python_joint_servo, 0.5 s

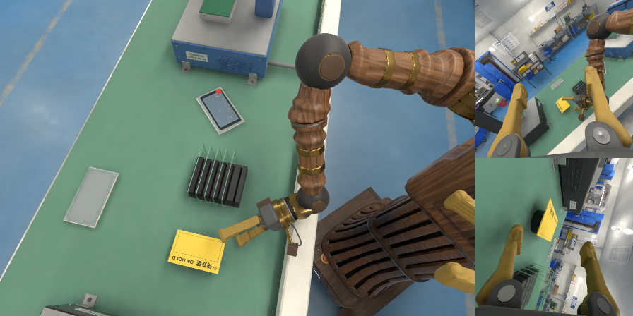R joints 109 35 26 114 -2 71 58, 573 -285 83, 93 -15 -33, 31 -15 94, 100. L joints 129 32 76 130 11 26 94, 381 -99 440, 41 -91 -7, -87 -36 -33, 100. Torso joints 370. Camera 624 -185 769, -22 -36 -91, -85 53 0
right.servo_j([1.901, 0.607, 0.460, 1.995, -0.028, 1.240, 1.007])
right.gripper.move(0.100)
left.servo_j([2.255, 0.555, 1.332, 2.261, 0.192, 0.446, 1.638])
left.gripper.move(0.100)
torso.move(0.370)

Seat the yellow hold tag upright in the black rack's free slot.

right.servo_j([1.861, 0.570, 0.483, 1.824, -0.014, 1.115, 1.015])
